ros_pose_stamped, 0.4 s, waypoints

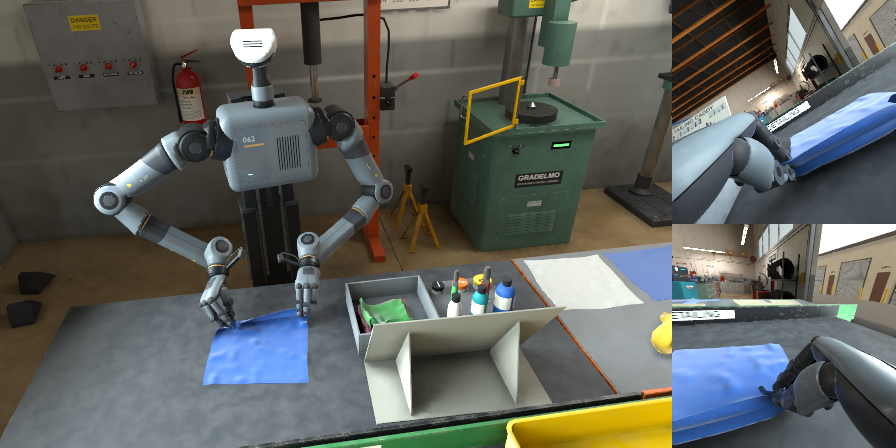R 398 -222 856, 53 29 -80, 66 -73 18, 0, tips 16 38 124, 24 52 125, 6 50 125, -14 43 56. L 434 -15 858, 51 -23 -83, -82 15 -55, 0, tips 17 -38 124, 24 -51 125, 6 -47 124, -14 -42 56. Base. Camera 1518 -222 1782, -83 25 -50, 30 95 -4
right_pose: {position: {x: 0.3976, y: -0.2215, z: 0.8564}, orientation: {x: -0.874, y: -0.367, z: -0.317, w: 0.032}}
right_gripper: {position: 0.0000}
right_thumb: {thumb_x: 0.0163, thumb_y: 0.0377, thumb_z: 0.1245}
right_index: {index_x: 0.0239, index_y: 0.0517, index_z: 0.1253}
right_middle: {middle_x: 0.0056, middle_y: 0.0499, middle_z: 0.1250}
right_ring: {ring_x: -0.0136, ring_y: 0.0429, ring_z: 0.0565}
left_pose: {position: {x: 0.4342, y: -0.0146, z: 0.8579}, orientation: {x: -0.598, y: 0.746, z: -0.262, w: 0.132}}
left_gripper: {position: 0.0000}
left_thumb: {thumb_x: 0.0167, thumb_y: -0.0379, thumb_z: 0.1244}
left_index: {index_x: 0.0238, index_y: -0.0512, index_z: 0.1251}
left_middle: {middle_x: 0.0056, middle_y: -0.0467, middle_z: 0.1237}
left_ring: {ring_x: -0.0135, ring_y: -0.0424, ring_z: 0.0564}
base: {forward: 0.0000, left: 0.0000, turn_left: 0.000}

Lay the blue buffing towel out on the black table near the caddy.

right_pose: {position: {x: 0.3882, y: -0.2248, z: 0.8564}, orientation: {x: -0.874, y: -0.368, z: -0.315, w: 0.028}}
right_gripper: {position: 0.0481}
right_thumb: {thumb_x: 0.0165, thumb_y: 0.0138, thumb_z: 0.1227}
right_index: {index_x: 0.0261, index_y: 0.0790, index_z: 0.1243}
right_middle: {middle_x: 0.0056, middle_y: 0.0779, middle_z: 0.1238}
right_ring: {ring_x: -0.0133, ring_y: 0.0407, ring_z: 0.0670}
left_pose: {position: {x: 0.4291, y: -0.0108, z: 0.8619}, orientation: {x: -0.600, y: 0.746, z: -0.257, w: 0.129}}
left_gripper: {position: 0.0481}
left_thumb: {thumb_x: 0.0172, thumb_y: -0.0136, thumb_z: 0.1228}
left_index: {index_x: 0.0269, index_y: -0.0799, index_z: 0.1243}
left_middle: {middle_x: 0.0056, middle_y: -0.0792, middle_z: 0.1244}
left_ring: {ring_x: -0.0134, ring_y: -0.0406, ring_z: 0.0655}
